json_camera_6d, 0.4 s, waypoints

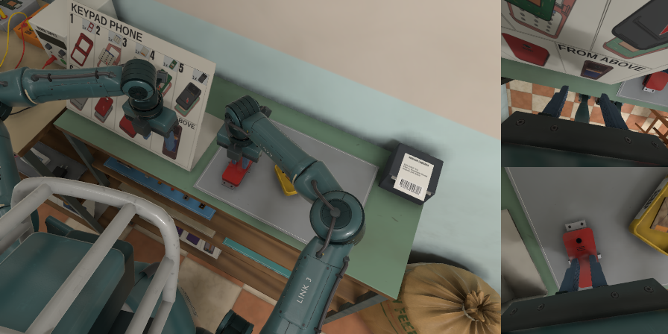R -27 -15 916, -5 47 88, 89 42 -18, 19. L -225 -67 852, -6 48 87, 89 42 -17, 58. Base. Camera 826, 6 -49 -87
{"right": {"position": [-0.027, -0.015, 0.916], "rotation": [0.455, -0.772, 0.443, 0.889, 0.423, -0.177], "gripper": 0.019}, "left": {"position": [-0.225, -0.067, 0.852], "rotation": [0.451, -0.770, 0.452, 0.891, 0.419, -0.175], "gripper": 0.058}, "base": [0.000, 0.000, 0.000]}

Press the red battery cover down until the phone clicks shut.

{"right": {"position": [-0.028, -0.005, 0.935], "rotation": [0.454, -0.770, 0.448, 0.890, 0.420, -0.179], "gripper": 0.019}, "left": {"position": [-0.225, -0.068, 0.853], "rotation": [0.450, -0.769, 0.455, 0.891, 0.419, -0.175], "gripper": 0.058}, "base": [0.000, 0.000, 0.000]}
